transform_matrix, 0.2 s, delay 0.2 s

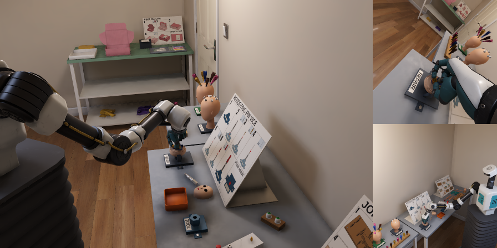R 621 -228 65, 4 3 -100, 81 58 5, 0, tips 11 35 106, 26 56 108, 6 45 69, -10 41 62, -21 40 57. Base. Camera -492 -878 778, 80 42 -42, 45 -89 -4
matrix: -0.579 0.814 0.038 0.621 0.815 0.579 0.030 -0.228 0.002 0.048 -0.999 0.065; gripper: 0.000; thumb: 0.011 0.035 0.106; index: 0.026 0.056 0.108; middle: 0.006 0.045 0.069; ring: -0.010 0.041 0.062; little: -0.021 0.040 0.057
base: 0.000 0.000 0.000

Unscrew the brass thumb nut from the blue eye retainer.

matrix: -0.579 0.814 0.037 0.621 0.815 0.579 0.029 -0.229 0.002 0.047 -0.999 0.064; gripper: 0.002; thumb: 0.008 0.034 0.106; index: 0.028 0.060 0.108
